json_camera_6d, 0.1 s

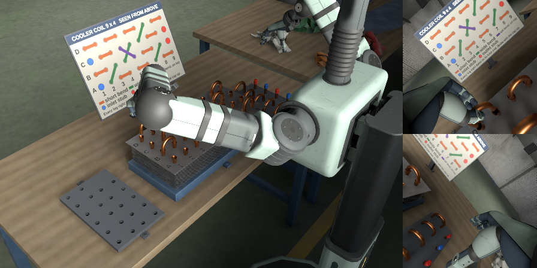R 275 -337 1569, 0 78 63, -76 -41 51, 81, tips 13 -10 103, 18 89 104, 3 90 105, -11 90 102. L -184 -55 1313, 11 67 73, 75 42 -51, 7, tips 11 -15 106, 16 -35 98, 4 -35 94, -8 -27 57. Base. Camera 1838, 0 -78 -63
{"right": {"position": [0.275, -0.337, 1.569], "rotation": [-0.652, 0.472, -0.593, -0.758, -0.411, 0.507], "gripper": 0.081, "thumb": [0.013, -0.010, 0.103], "index": [0.018, 0.089, 0.104], "middle": [0.003, 0.090, 0.105], "ring": [-0.011, 0.090, 0.102]}, "left": {"position": [-0.184, -0.055, 1.313], "rotation": [0.651, -0.608, 0.455, 0.751, 0.425, -0.506], "gripper": 0.007, "thumb": [0.011, -0.015, 0.106], "index": [0.016, -0.035, 0.098], "middle": [0.004, -0.035, 0.094], "ring": [-0.008, -0.027, 0.057]}, "base": [0.000, 0.000, 0.000]}

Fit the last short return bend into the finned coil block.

{"right": {"position": [0.276, -0.337, 1.569], "rotation": [-0.652, 0.472, -0.593, -0.758, -0.411, 0.507], "gripper": 0.081, "thumb": [0.013, -0.010, 0.103], "index": [0.018, 0.089, 0.104], "middle": [0.003, 0.090, 0.105], "ring": [-0.011, 0.090, 0.102]}, "left": {"position": [-0.184, -0.054, 1.314], "rotation": [0.656, -0.607, 0.449, 0.745, 0.422, -0.517], "gripper": 0.000, "thumb": [0.012, -0.022, 0.105], "index": [0.016, -0.033, 0.097], "middle": [0.004, -0.033, 0.093], "ring": [-0.008, -0.027, 0.057]}, "base": [0.000, 0.000, 0.000]}
